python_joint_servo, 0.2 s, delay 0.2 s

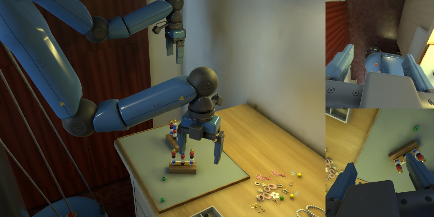R joints 18 12 100 0 -112 120, 480 -346 131, 0 1 -100, -67 74 0, 94. L joints -1 38 70 0 -108 1, 645 204 197, 0 0 -100, 0 -100 0, 94. Torso joints 704. Base. Camera 141 -957 695, 30 80 -51, 93 -37 -3
right.servo_j([0.319, 0.211, 1.738, 0.005, -1.951, 2.089])
right.gripper.move(0.094)
left.servo_j([-0.021, 0.663, 1.229, 0.000, -1.892, 0.021])
left.gripper.move(0.094)
torso.move(0.704)
base.move(0.000, 0.000, 0.000)

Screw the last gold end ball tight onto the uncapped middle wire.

finish()
